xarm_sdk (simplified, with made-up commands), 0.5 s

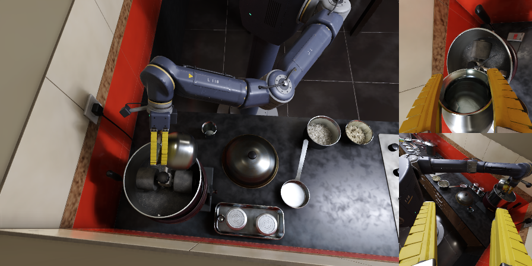R 320 -211 649, 24 84 -49, 97 -18 17, 110. L 846 126 466, 57 27 -78, -46 -68 -57, 86. Camera 892 401 1157, -24 -29 -93, -66 75 -7
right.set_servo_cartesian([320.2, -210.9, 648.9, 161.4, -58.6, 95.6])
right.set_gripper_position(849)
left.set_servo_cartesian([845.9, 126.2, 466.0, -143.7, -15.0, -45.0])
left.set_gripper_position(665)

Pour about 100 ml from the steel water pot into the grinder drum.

right.set_servo_cartesian([320.0, -210.9, 648.9, 161.4, -58.6, 95.6])
left.set_servo_cartesian([844.6, 126.6, 469.0, -144.0, -16.0, -45.0])
left.set_gripper_position(593)
